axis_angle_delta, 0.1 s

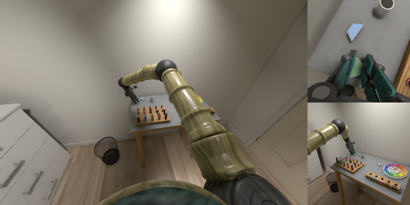R 955 -234 35, -5 -37 -93, -99 11 1, 22. Camera 128 -38 666, 71 -34 -62, -43 -90 0

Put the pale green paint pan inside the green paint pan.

position: -0.4 -0.9 2.0; rotation: -0.06 -0.14 -0.99 3.3; gripper: 1.2
